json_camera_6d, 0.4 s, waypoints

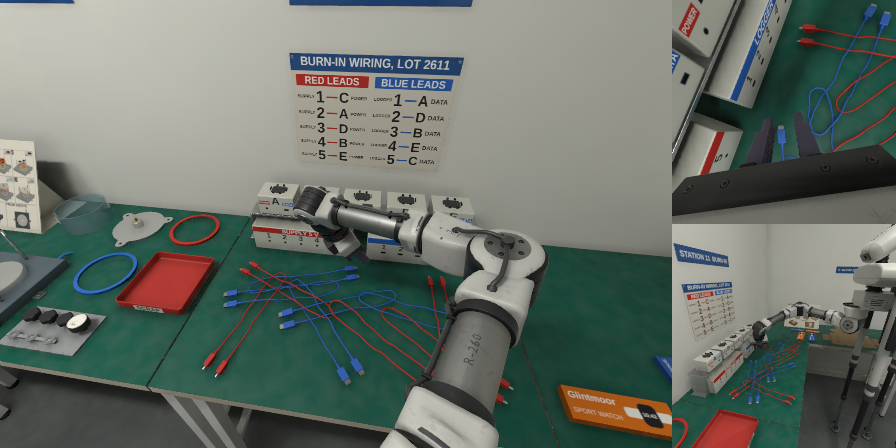R 66 79 771, 51 52 68, 37 58 -72, 26. Base. Head 7 39. Camera 657, 0 -78 -63
{"arm": {"position": [0.066, 0.079, 0.771], "rotation": [0.776, -0.621, -0.107, 0.368, 0.584, -0.724], "gripper": 0.026}, "base": [0.000, 0.000, 0.000], "head": [0.126, 0.675]}

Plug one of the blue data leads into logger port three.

{"arm": {"position": [0.030, 0.104, 0.819], "rotation": [0.810, -0.564, -0.158, 0.275, 0.604, -0.748], "gripper": 0.026}, "base": [0.000, 0.000, 0.000], "head": [0.125, 0.675]}
